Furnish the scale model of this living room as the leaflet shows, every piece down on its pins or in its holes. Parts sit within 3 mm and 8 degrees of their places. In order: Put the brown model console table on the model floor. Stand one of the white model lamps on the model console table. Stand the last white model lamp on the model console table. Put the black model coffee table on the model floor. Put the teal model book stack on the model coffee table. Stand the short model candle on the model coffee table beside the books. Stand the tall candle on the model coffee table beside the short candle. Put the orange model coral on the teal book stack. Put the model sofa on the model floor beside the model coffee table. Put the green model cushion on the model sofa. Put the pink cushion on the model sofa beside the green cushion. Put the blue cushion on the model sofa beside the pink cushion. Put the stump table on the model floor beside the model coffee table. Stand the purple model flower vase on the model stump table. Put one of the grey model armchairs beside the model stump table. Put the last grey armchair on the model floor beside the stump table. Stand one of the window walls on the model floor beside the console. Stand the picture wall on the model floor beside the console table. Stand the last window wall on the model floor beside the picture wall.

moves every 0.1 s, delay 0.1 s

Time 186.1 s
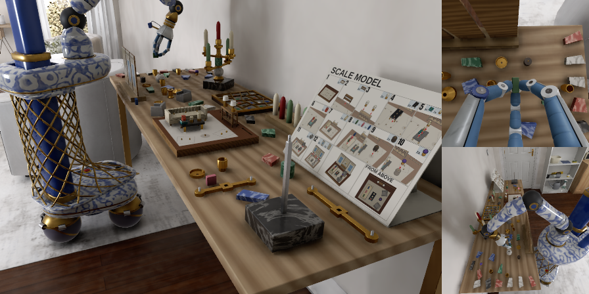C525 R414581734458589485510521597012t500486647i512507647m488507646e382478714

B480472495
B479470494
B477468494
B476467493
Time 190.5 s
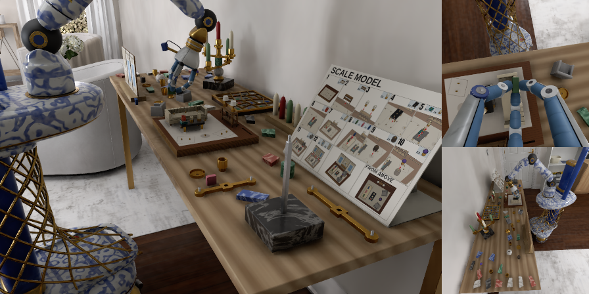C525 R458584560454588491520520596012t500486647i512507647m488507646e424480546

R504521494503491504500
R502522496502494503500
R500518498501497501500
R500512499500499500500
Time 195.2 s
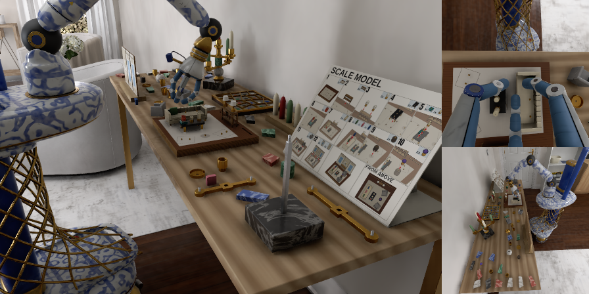C525 R464589545457589489508516598027t500479647i519511646m482511646e428484541

R517495450501502493500
R517495450501502493500
R517495451501502492500
R517497450501502492500
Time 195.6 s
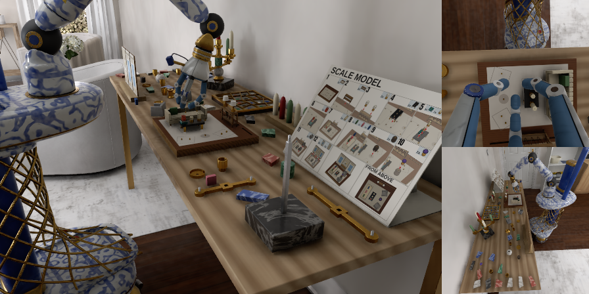C525 R471587523466594492513513598027t500479647i519511646m482511646e427481530

R516499451500502493500
R516503451500501493500
R517507452501501492500
R517510451501502492500
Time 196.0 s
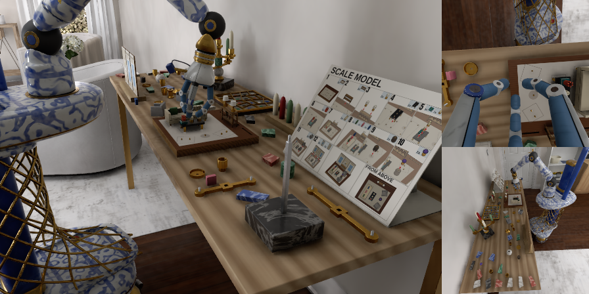C525 R478587501477597494517510598027t500479647i519511646m482511646e426481520

R516513453501502493500
R516515453501502493500
R516515452501502492500
R516515452501502492500
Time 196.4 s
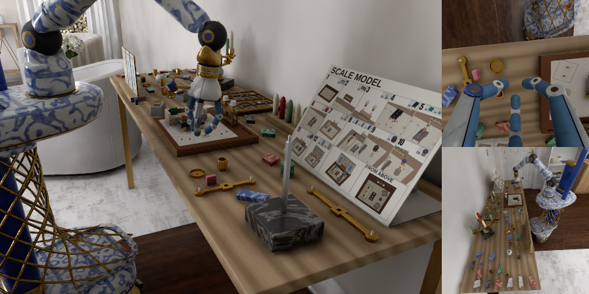C525 R486593479487599497521506598027t500479647i519511646m482511646e429488508

R516514454502502492500
R515513459502502493500
R513511464501502494500
R509508475500501495500
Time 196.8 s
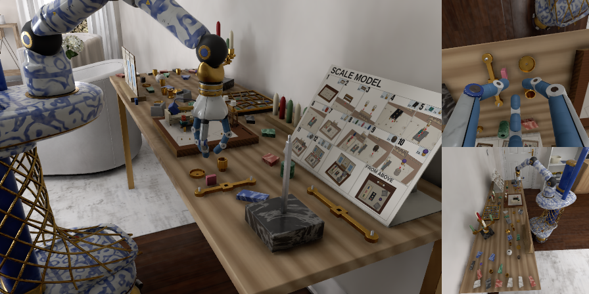C525 R492599459497600500525501597027t500479647i519511646m482511646e430498495

R505505485
R503502493
hold
hold
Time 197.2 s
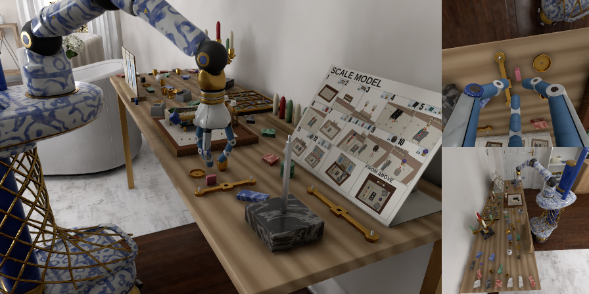C525 R494601453500600500525500597027t500479647i519511646m482511646e430504490

hold
hold
R500507502500497500500
R500515503500493500500
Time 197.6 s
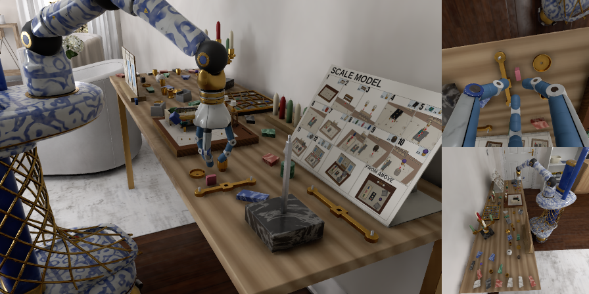C525 R494602453500600499524501597027t500479647i519511646m482511646e430504490

R500522504500490500500
R500525504500489499500
R499521503500493499500
R499513501
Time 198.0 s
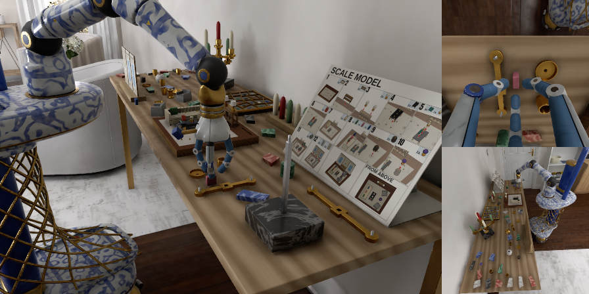C525 R494611455501600500510500599027t500479647i519511646m482511646e432508489

R500506501
R501501500500500500500
hold
hold
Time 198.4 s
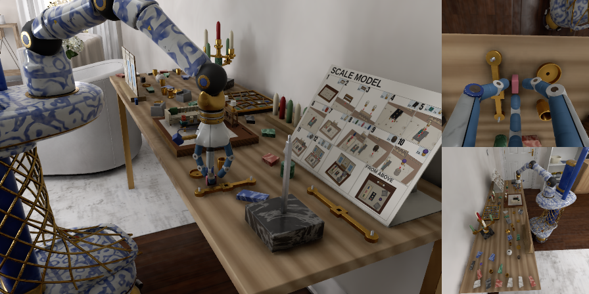C525 R494614455501600500510500600027t500479647i519511646m482511646e432510489

Rt500503500i498498500m502499500
Rt500505500i496497500m503498500
Rt500505500m503498500
Rt500505500i496498500m504498500
Rt500504500i496498500m504498500
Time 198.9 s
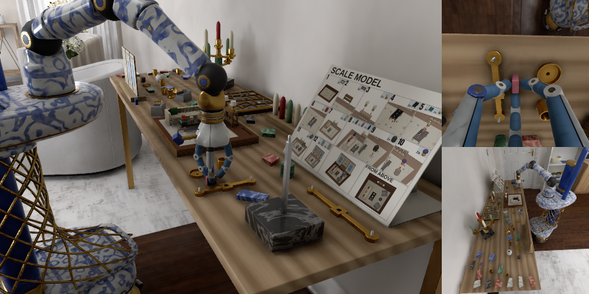C525 R494614455501600500510500600019t500484647i515509647m484509646e432510489

Rt500503500i496498500m504498500
Rt500501500i499499500m502499500
Rt500503498i496497497m503498498
hold
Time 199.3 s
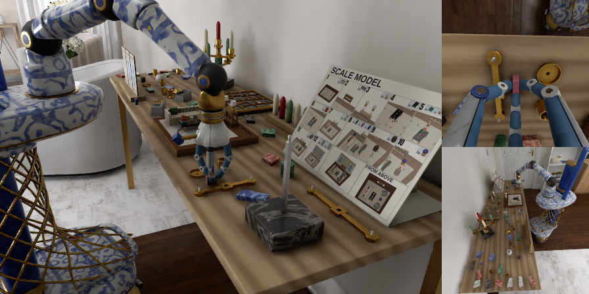C525 R494614455501600500510500600014t500486647i513508647m487508647e432510489

Rt500505498i495497498m504497498
hold
hold
R500497500
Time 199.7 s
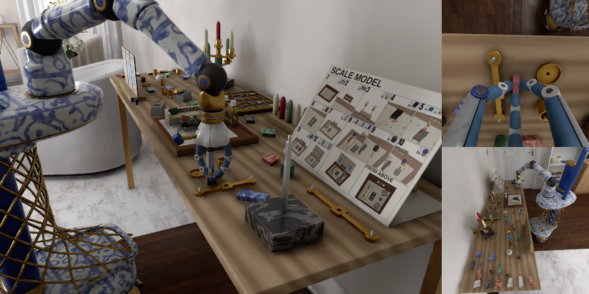C525 R494614455501600500510500600013t500487646i513508647m487508646e432510489

R500494500
R500486500
R499479501
R498473505
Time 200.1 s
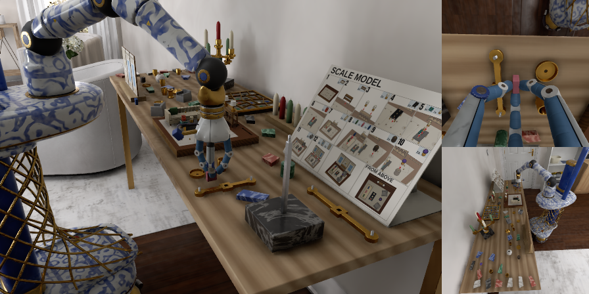C525 R494609455501600499510500600013t500487647i513508647m487508646e432508489

R497469511
R495471521
R492476530
R490481538
